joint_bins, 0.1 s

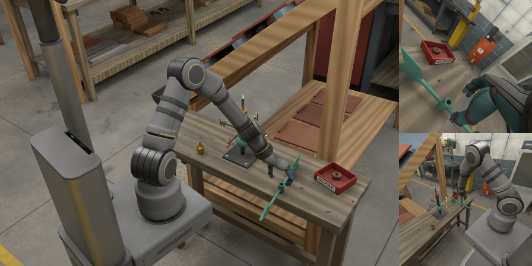R joints -20 39 -26 117 -56 23 130, 471 -115 822, 10 3 -99, 25 -97 0, 46, tips 13 10 105, 17 69 106, 3 69 105. Torso joints 550. Base. Camera -363 -721 1758, 51 63 -58, 74 -67 -6

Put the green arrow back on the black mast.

130 137 130 121 131 127 129 125 128 130 128 128 126 128 128 126 128 128 128 128 128
